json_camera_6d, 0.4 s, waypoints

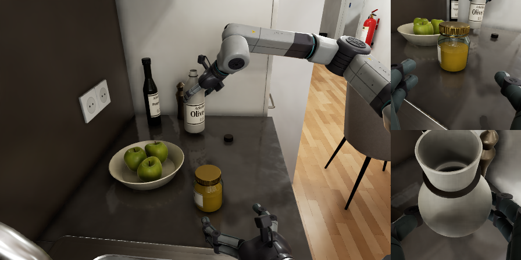R -2 -123 921, -49 40 78, 68 -38 63, 67, tips 0 -43 145, 12 41 146, -12 41 147. L 81 187 551, -36 -25 90, 93 -21 31, 105, tips 0 62 145, 12 -60 146, -12 -60 147. Camera 492, -4 -88 -48
{"right": {"position": [-0.002, -0.123, 0.921], "rotation": [-0.546, -0.834, 0.081, 0.679, -0.383, 0.626], "gripper": 0.067, "thumb": [0.000, -0.043, 0.145], "index": [0.012, 0.041, 0.146], "middle": [-0.012, 0.041, 0.147]}, "left": {"position": [0.081, 0.187, 0.551], "rotation": [-0.114, -0.946, -0.304, 0.927, -0.211, 0.309], "gripper": 0.105, "thumb": [0.000, 0.062, 0.145], "index": [0.012, -0.060, 0.146], "middle": [-0.012, -0.060, 0.147]}}

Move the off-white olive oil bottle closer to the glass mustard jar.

{"right": {"position": [0.056, -0.102, 0.835], "rotation": [-0.711, -0.679, -0.184, 0.240, -0.480, 0.844], "gripper": 0.052, "thumb": [0.000, -0.009, 0.136], "index": [0.012, 0.012, 0.140], "middle": [-0.012, 0.012, 0.141]}, "left": {"position": [0.081, 0.187, 0.551], "rotation": [-0.114, -0.946, -0.304, 0.927, -0.211, 0.309], "gripper": 0.105, "thumb": [0.000, 0.062, 0.145], "index": [0.012, -0.060, 0.146], "middle": [-0.012, -0.060, 0.146]}}
